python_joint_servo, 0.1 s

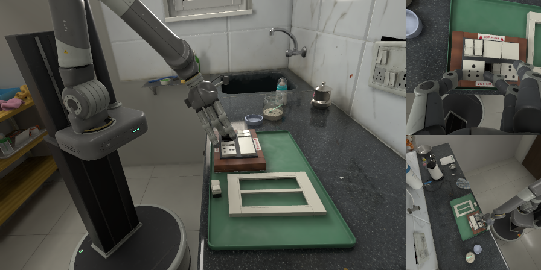R joints -16 3 16 136 -20 18 96, 470 231 79, 41 18 -90, 54 -84 8, 44, tips 0 -35 175, 30 95 176, 0 33 177, -30 102 174. Torso joints 685. Base. Camera 864 -397 444, -54 70 -46, 82 57 -9
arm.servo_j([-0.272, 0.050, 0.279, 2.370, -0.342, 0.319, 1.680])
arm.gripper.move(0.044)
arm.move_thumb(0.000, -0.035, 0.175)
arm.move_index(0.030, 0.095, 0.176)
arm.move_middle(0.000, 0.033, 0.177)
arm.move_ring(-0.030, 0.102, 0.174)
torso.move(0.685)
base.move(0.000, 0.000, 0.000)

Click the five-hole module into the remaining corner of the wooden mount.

arm.servo_j([-0.286, 0.066, 0.267, 2.380, -0.388, 0.286, 1.750])
arm.gripper.move(0.030)
arm.move_thumb(0.000, -0.017, 0.171)
arm.move_index(0.030, 0.094, 0.176)
arm.move_middle(0.000, 0.007, 0.169)
arm.move_ring(-0.030, 0.108, 0.170)
